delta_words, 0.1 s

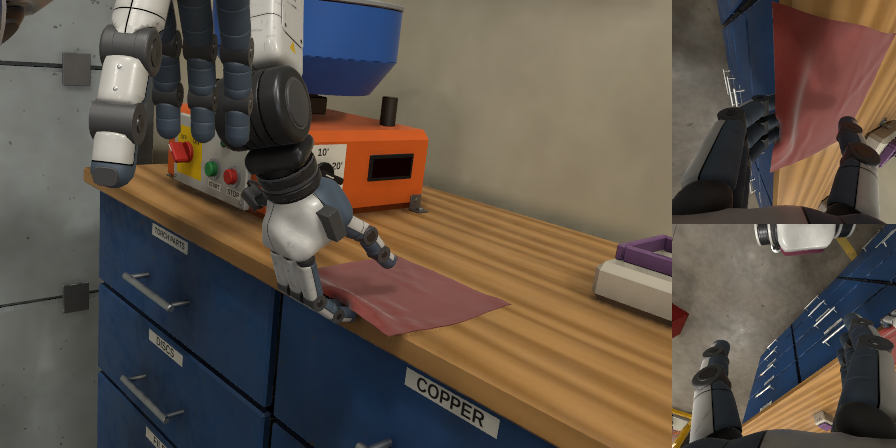R -87 58 385, 0 100 0, 9 0 100, 126, tips 0 -75 145, 23 74 147, 0 74 147, -23 74 147. L 29 271 715, 39 87 32, 67 -50 55, 66, tips 0 76 144, 23 -8 147, 0 -8 147, -23 -8 147. Camera 1178, 3 26 97, 100 -10 0

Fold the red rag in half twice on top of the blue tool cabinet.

R right 0 L right 2 up 10 away 2 tipaway 0 open 1t500501500i500500500m500500500r500500500
